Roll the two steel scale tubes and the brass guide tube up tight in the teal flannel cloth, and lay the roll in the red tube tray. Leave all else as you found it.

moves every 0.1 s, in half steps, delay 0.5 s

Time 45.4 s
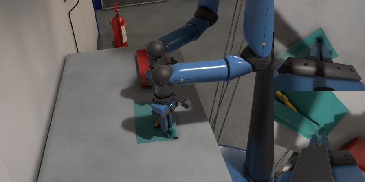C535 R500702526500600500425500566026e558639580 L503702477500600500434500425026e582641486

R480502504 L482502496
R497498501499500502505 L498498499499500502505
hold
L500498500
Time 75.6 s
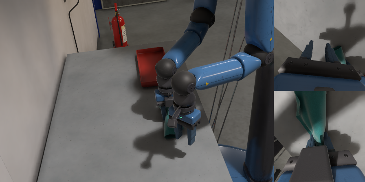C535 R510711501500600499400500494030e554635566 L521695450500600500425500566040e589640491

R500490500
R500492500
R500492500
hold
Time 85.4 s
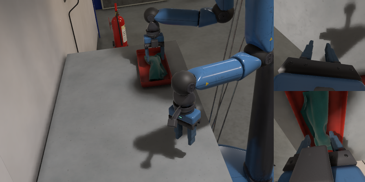C535 R503696605500600500400500493065e582641592 L521695450500600500425500566040e589640491

hold
hold
R500500500500500500496
hold
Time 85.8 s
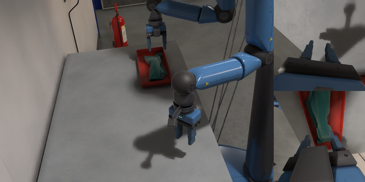C535 R506688610500600499400500493065e583640591 L521694450500600500425500566040e589640491

hold
R493510515500500500514
R485524533500500500516
R477538549
R471548560500500500521
R474550552
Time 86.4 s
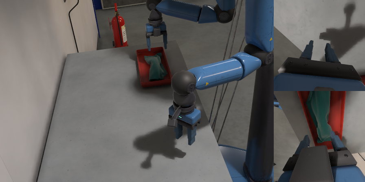C535 R506688610500600499400499493071e583640591 L521694450500600500425500566040e589640491

R481550536
R492548518
R499544504
R500534500
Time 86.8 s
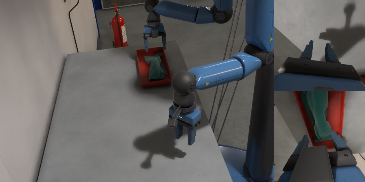C535 R502695618500600499400500493093e575641592 L521695450500600500425500566040e589640491

R500524500502500501496
R502514501
hold
R504502499
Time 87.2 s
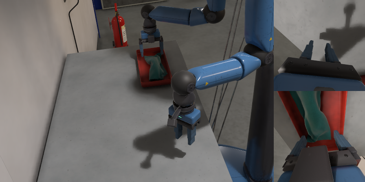C535 R498706625500600499400500493093e571641594 L521694450500600500425500566040e589640491

R504500499500500500496
R504500499
R504500499499500502496
hold
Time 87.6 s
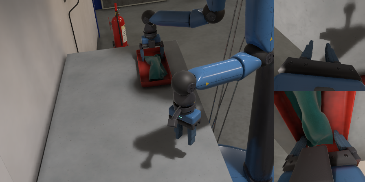C535 R498711625500600500400500493093e571641594 L521695450500600500425500566040e589640491

R503502499500500500496
R502502501
R502500501500500500496
hold
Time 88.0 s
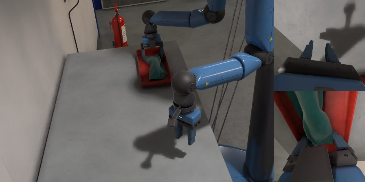C535 R499711625500600500400500493085e572641594 L521695450500600500425500566040e589640491

R500502500500500500496
hold
R500500500500500500496
hold
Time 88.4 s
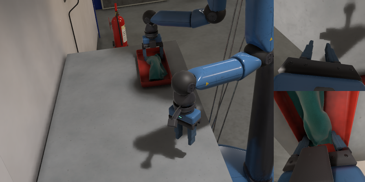C535 R500711625500600500400500493073e572641593 L521695450500600500425500566040e589640491

R500500500499500502496
hold
R500502500500500500496
hold
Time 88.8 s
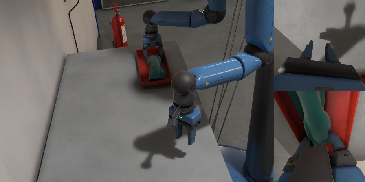C535 R500711625500600500400500493066e572641593 L521695450500600500425500566040e589640491

R500500500500500500496
hold
R500502500498500499496
hold
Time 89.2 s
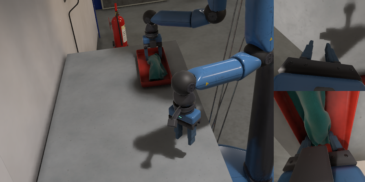C535 R500711625500600500400500493058e572641593 L521695450500600500425500566040e589640491

R500500500500500500490
R500500500500500500490
R500500500499500502497
hold
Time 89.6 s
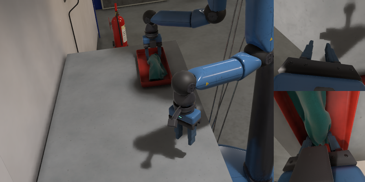C535 R500711625500600500400500493054e572641593 L521695450500600500425500566040e589640491

hold
R500500500500500500513
hold
hold
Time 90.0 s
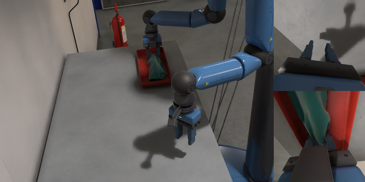C535 R500711625500600500400500493040e572641593 L521695450500600500425500566040e589640491

hold
hold
hold
R500498500500500500512
R500496500
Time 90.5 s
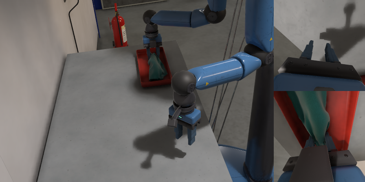C535 R500711625500600499400500493041e572641593 L521694450500600500425500566040e589640491

R500490500500500500508
R501476498
R500464494500500500510
R498458487
R499462472
